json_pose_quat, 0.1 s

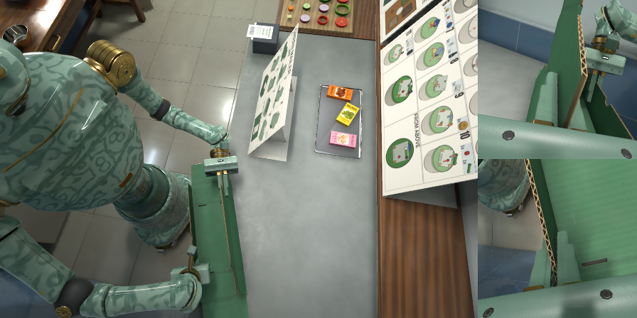R 496 -102 44, -22 26 -94, 78 62 -1, 3. L 473 129 153, 62 -78 5, -79 -62 4, 3. Base. Camera 651 -7 975, -22 30 -93, 86 52 -4
{"right": {"position": [0.496, -0.102, 0.044], "rotation": [0.160, -0.430, -0.886, -0.071], "gripper": 0.003}, "left": {"position": [0.473, 0.129, 0.153], "rotation": [0.329, 0.625, -0.288, 0.647], "gripper": 0.003}, "base": [0.000, 0.000, 0.000]}

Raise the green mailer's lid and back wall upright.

{"right": {"position": [0.488, -0.066, 0.044], "rotation": [0.156, -0.427, -0.888, -0.074], "gripper": 0.000}, "left": {"position": [0.462, 0.164, 0.155], "rotation": [0.328, 0.630, -0.279, 0.646], "gripper": 0.000}}
